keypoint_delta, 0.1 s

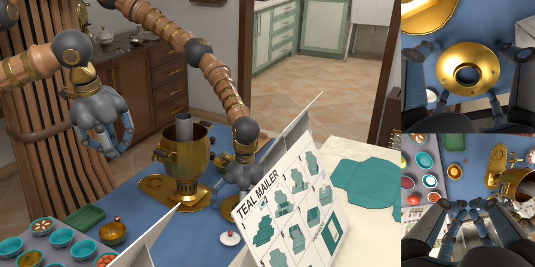R -232 463 853, 14 97 22, 97 -18 17, 13, tips 0 -16 179, 17 0 179, 0 17 179, -16 0 179. L 123 786 1023, 0 100 0, 13 0 99, 169, tips 0 95 179, 95 0 179, 0 -94 179, -95 0 179. Base. Camera 1504, -1 45 89, 100 2 0

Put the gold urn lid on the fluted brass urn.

R500500500504499501495501499t500500500i500500500m500500500r500500500 L499503500503498505501501496t500500500i500500500m500500500r500500500 B500500500
